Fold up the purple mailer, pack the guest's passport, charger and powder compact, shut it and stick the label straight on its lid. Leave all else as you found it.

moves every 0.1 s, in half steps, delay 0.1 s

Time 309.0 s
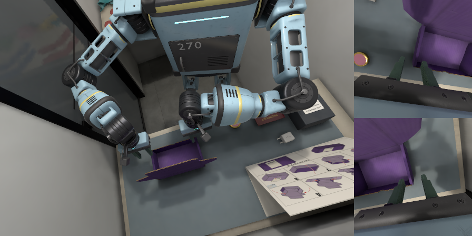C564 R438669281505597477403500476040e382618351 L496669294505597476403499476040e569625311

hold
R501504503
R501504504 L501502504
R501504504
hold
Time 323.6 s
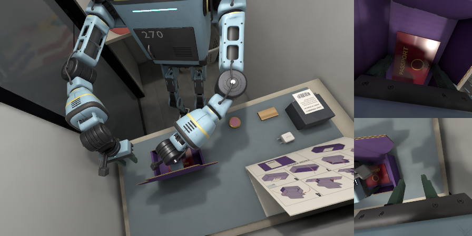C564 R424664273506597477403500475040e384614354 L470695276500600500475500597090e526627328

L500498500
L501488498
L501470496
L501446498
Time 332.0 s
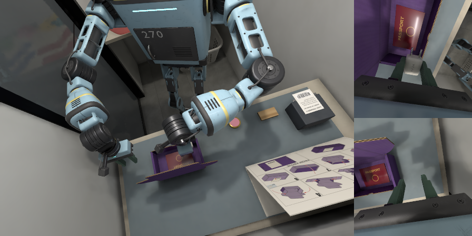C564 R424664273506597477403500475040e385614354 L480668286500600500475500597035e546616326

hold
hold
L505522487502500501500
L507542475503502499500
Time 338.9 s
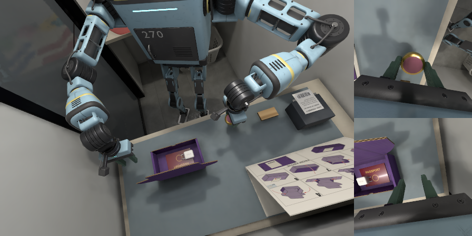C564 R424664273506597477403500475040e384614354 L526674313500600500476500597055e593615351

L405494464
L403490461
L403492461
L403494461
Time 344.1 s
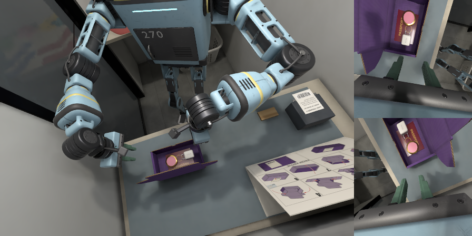C564 R433652279525597504509502400028e395606350 L494653293479598496476499597047e571614334

R502496501500488500497 L517494506499500504496
L498500499500500500496
L497500497501500498496
L501500498501500498496
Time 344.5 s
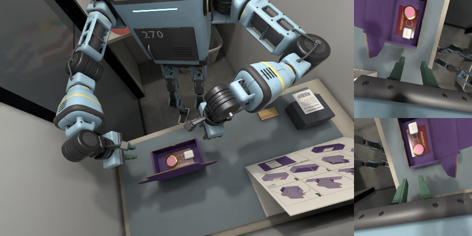C564 R434651280525596508524502403025e399604350 L501650295475597495476499597036e579614338

L502500501500500500496
L500500500500500500496
L498500499500500500496
L498500499500500500495
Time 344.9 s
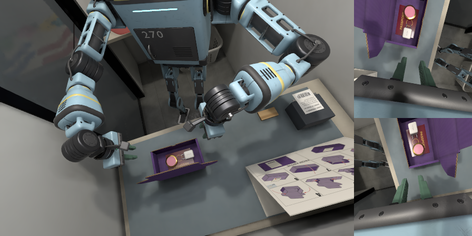C564 R434650280525596508524502403025e399604350 L501650295475597495476498597028e579614338

L500500500
hold
R497500501 L500500500
R495500502 L497500501 B501501501
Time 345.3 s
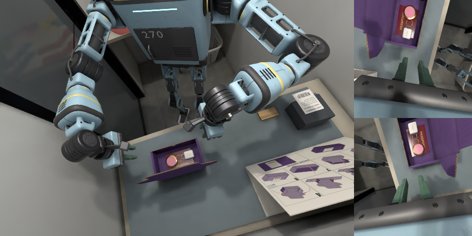C564 R434650280525597508524502403025e399604350 L501650295475597495476499597026e579614338

R492500504 L492500504 B501503501
R490500505 L490500505 B502504501
R488500509500502500500 L487500506500502500500 B502506502
R483500511 L485500507 B503507503
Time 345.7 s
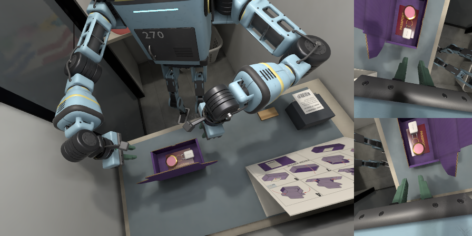C564 R433650280525597508524501403025e397605349 L501650295475597495476499597026e579614337

R479500512 L481500510 B504508503
R478500513 L479500512502502501500e489494494 B504509504
R476502515500502500500 L475500510 B504510504
R472500518 L473500511 B505511504
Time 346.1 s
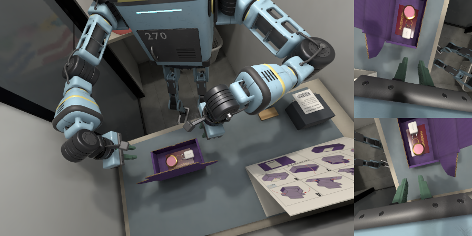C564 R434650280525597508525501403025e394607348 L501650295475597496476498597026e581614335

R470500519e455504512 L471502515500502500500 B506512505
R468500518502502501500e455502514 L469502515 B506512506
R465500520e456504516 L467500514500502500500 B506513506
R465498521500502500500e457506519 L466498518 B506514505
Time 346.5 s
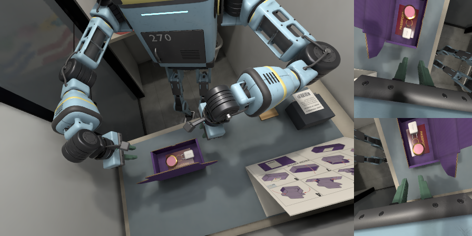C564 R434651280525597508525502403025e389608346 L501651295475597496476498597026e583614329

R464498523 L465498520500502500500 B506515505
R462502523500502500500 L466502518500504500500 B506515506
R462502523500504500500 L464502517 B507515507
R462500523 L462500516 B507515506
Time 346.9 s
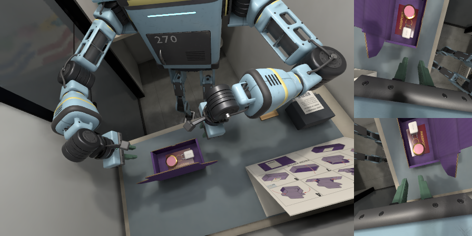C564 R434650280525597507524501403025e387610345 L501651296475597496476498597026e585615325

R460500524 L462498518500502500500 B507515506
R462500525502502501500 L464500519 B507515506
R464500523 L466500518500502500500 B507515506
R465500521500502500500 L467500516500504500500 B506515506
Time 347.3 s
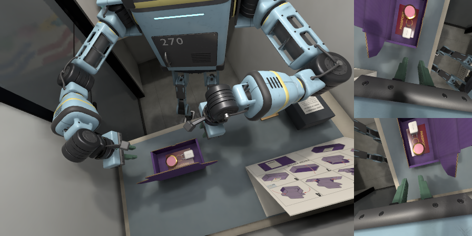C564 R434650280524597508525502403025e386611344 L501651296475597495475498597026e586615321

R465500520501502498500 L467500516 B506514506
R467498520501502498500 L467498516 B506513505
R467500520500502500500 L469500516500502500500 B505512505
R468502518 L472500513 B505512505
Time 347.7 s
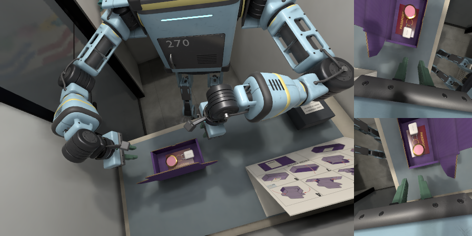C564 R434650280525597508525501403025e386612343 L501650296475597495475498597026e588615316

R473500516500502500500 L474500514500502500500 B505511505
R478498513e479494516 L477500511499502502500 B505510504
R479500512 L480500510 B504508503
R481500512500502500500 L482500509 B503507503
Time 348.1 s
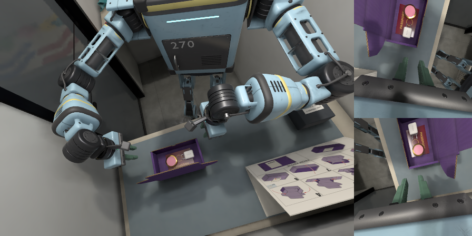C564 R435650280525597508525501403025e386612343 L502651296474597495475498597026e589616313

R483500511 L485500507500502500500 B502506503
R488500509 L487500506 B502505502
R492500506 L492500504 B502504501
L495500502e496492499
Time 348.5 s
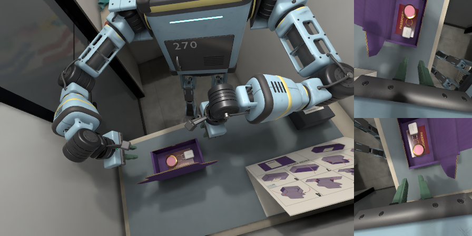C564 R435650280525597508525501403025e386612343 L502650296474597495476498597026e589616312

hold
R497500501
hold
hold
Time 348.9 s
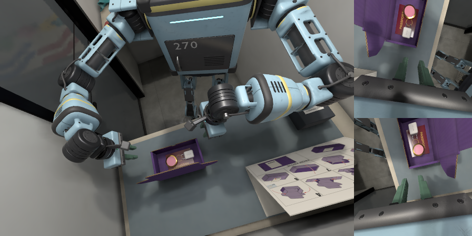C564 R434651280525597508525501403025e386612343 L501650296475597495476498597026e589615312

L501500498
hold
hold
hold
R508500467 L506498466
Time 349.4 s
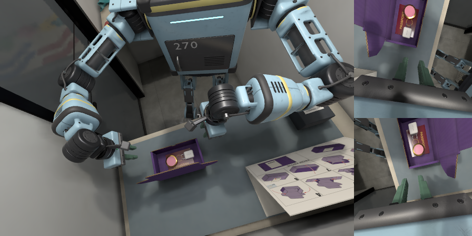C564 R434650280525597508525501403025e386612343 L502650296474597495476498597026e590615312

R513500433 L510496429
R518500415 L514496412
R517502417500502500500 L515498416
R516504425 L514502424
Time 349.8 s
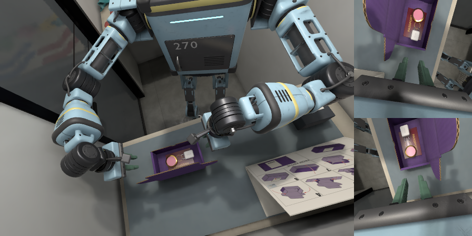C564 R437651266525596508525502403025e401610332 L504650281475597496476498597026e588614311

R515506433 L514506431
R511506451 L511506451
L504502476
L499500496
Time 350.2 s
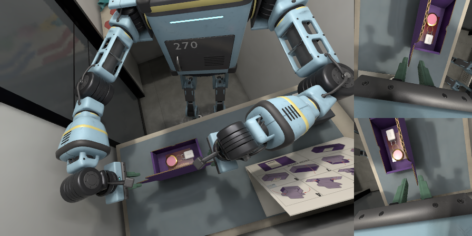C564 R440652254525596508524502403025e415606326 L507651269474597496476498597026e585613311

R497500501
hold
hold
hold
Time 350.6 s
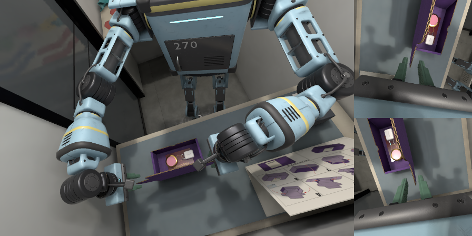C564 R440652254525596508524501403025e415606326 L507651269475597495476498597026e585613311

R501500498 L500502500
L500502500
hold
hold
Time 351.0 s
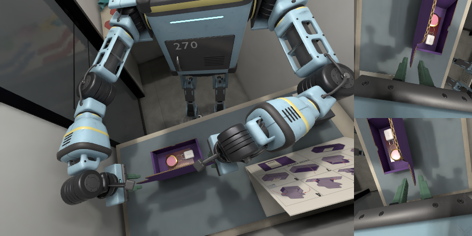C564 R440652254525596508524501403025e415606326 L507651269475597495476498597026e585613311

R511534500497500501500 L493534495498500499500
R522566499496500501500 L487564495496500499500
R521572501 L484570497e490528503
R513548500 L487548495
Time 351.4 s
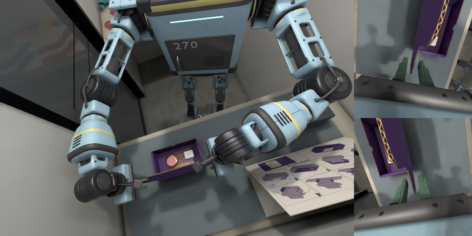C564 R443661254525597506524500403025e415611326 L505660268475597494476500597026e584617311

R506526502 L492526497
L497512501
hold
R500500500500500500497 L500500500500500500497
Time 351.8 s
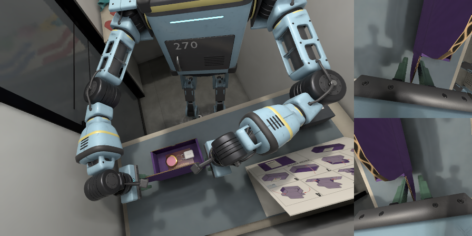C564 R444666254525597506524500403025e415614327 L504665267475597494476500597026e583619311

R500500500500500500496 L500500500500500500496
hold
R500500500500500500497 L500498500500500500497
hold
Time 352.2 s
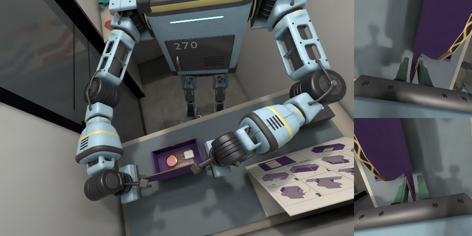C564 R444666254525597506524500403018e415614327 L504665268475597494476500597019e583620311

R500500500500500500497 L500500500500500500497
hold
hold
R500500500500500500497 L500500500500500500497
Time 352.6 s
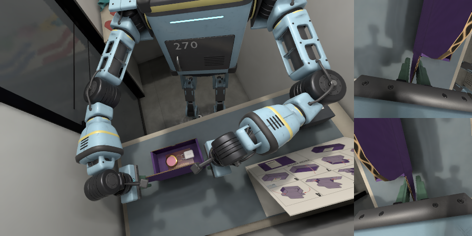C564 R444666254525597506524500403015e415614327 L504665267475597494476500597016e583619311

hold
R500500500500500500497 L500500500500500500497
hold
R500500500500500500497 L500500500500500500497
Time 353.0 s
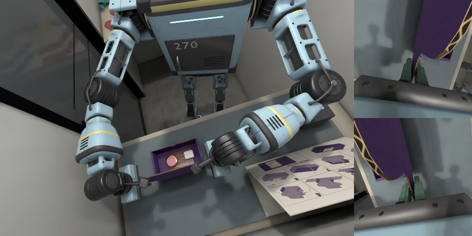C564 R444666254525597506524500403009e415614327 L504665267475597494476500597009e583619311

hold
L500500500500500500497
hold
R500500500500502500500 L500500500500498500500
